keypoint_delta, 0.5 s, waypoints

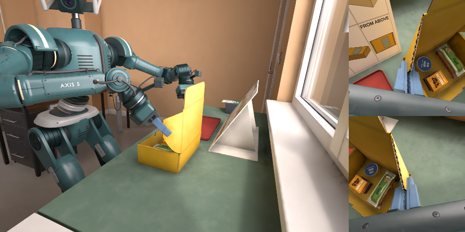R -17 225 553, 64 74 19, 27 1 -96, 2. L 100 226 810, 29 74 -61, -90 0 -43, 2. Base. Camera 380, 1 30 95, 100 -3 0

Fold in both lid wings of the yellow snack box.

R490504552519496432502496439 L455504474563494530547494537 B500500500
